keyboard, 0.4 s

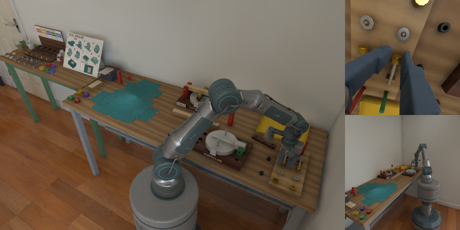R 517 934 793, 0 100 0, -86 0 52, 23. Base. Camera 987, -1 62 78, 100 2 0

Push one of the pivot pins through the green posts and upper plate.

> d2 f16 s1
